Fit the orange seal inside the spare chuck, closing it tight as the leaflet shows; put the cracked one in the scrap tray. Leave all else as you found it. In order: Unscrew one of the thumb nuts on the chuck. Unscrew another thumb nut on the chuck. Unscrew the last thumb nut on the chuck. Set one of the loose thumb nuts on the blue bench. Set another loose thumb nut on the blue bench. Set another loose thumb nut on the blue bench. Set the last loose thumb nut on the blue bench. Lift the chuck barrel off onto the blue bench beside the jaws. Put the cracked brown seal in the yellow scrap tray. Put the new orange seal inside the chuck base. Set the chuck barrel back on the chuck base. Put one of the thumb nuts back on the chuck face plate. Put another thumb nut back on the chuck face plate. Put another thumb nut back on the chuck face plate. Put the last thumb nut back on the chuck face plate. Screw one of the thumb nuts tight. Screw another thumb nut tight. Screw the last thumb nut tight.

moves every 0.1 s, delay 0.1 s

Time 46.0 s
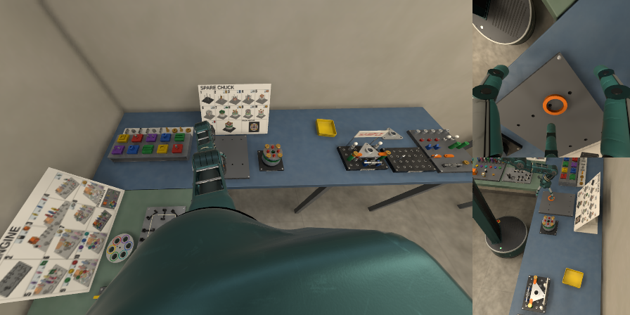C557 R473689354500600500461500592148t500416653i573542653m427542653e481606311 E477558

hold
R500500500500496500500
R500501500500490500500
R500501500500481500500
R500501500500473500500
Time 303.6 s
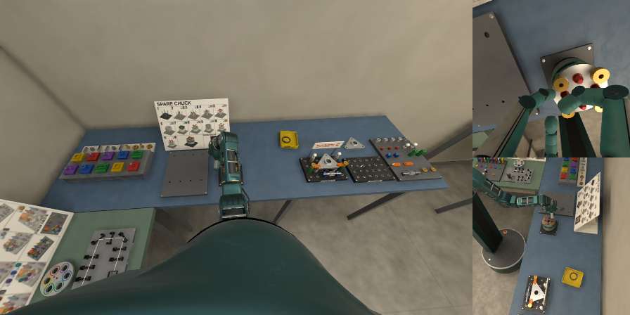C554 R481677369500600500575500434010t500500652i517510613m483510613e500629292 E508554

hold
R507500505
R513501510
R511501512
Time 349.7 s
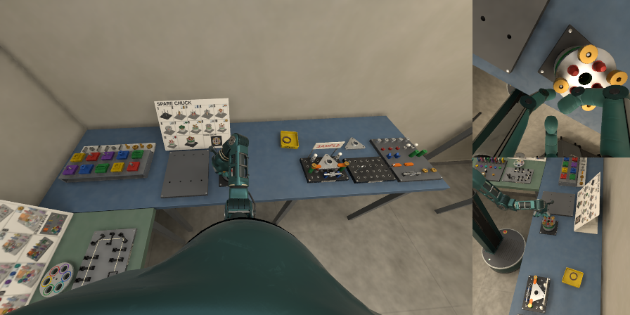C555 R488678351500600500599500516010t500500653i517510613m483510613e505631288 E508554

R501499498
R502500499
R501500500
hold
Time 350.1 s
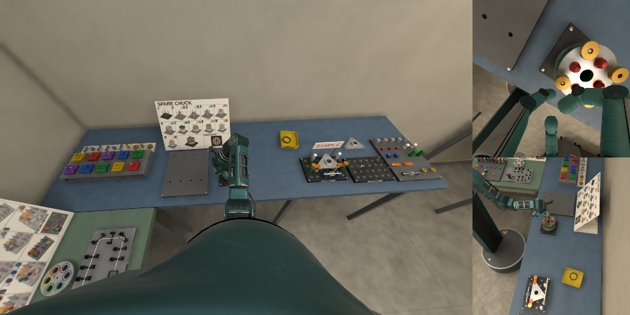C554 R488677351500600500599500516010t500500653i517510613m483510613e505631289 E508554

hold
hold
R500501508
R500502516
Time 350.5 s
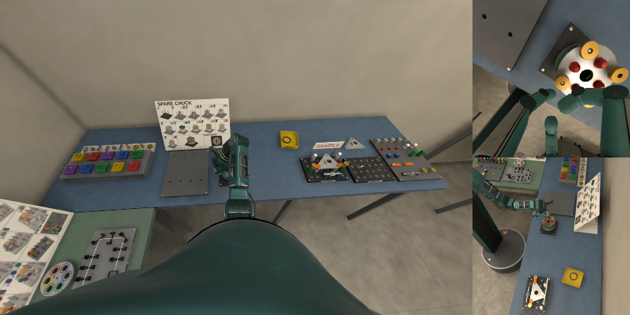C554 R488677351500600500599500516010t500500653i517510613m483510613e505631289 E508554

R497501516
R494500514
R495500517
R497499521
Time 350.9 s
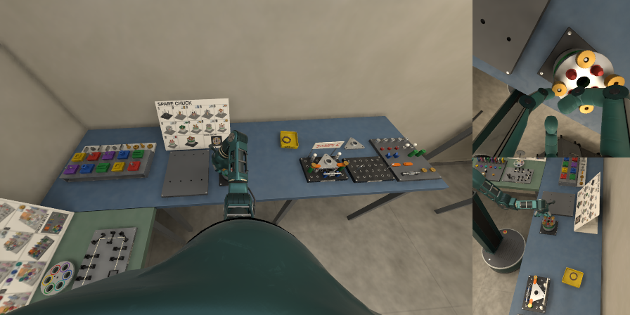C554 R487678355500600498599500516011t500498654i517510613m483510613e504628295 E508554

R491499523t500505497
R486500516
R488499489t500505497
R496497466t500501500
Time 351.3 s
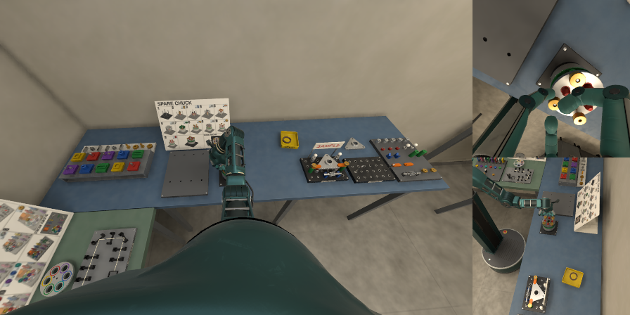C555 R483678361500600499599500516010t500500652i517510613m483510613e503624297 E508554

R511497467
R523499485t500499501
R519503505
R507504517
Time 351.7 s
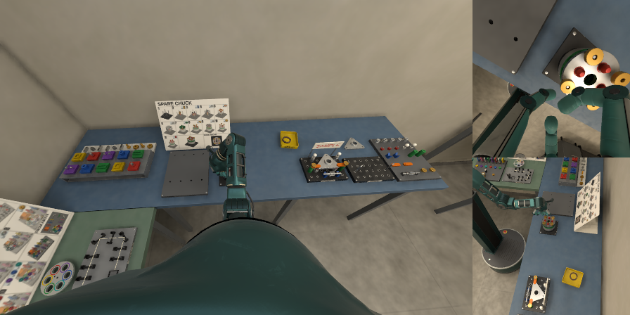C554 R486676352500600501599500516010t500501652i517510613m483510613e505631290 E508554

R498502517
R494499514
R494498518
R495500522
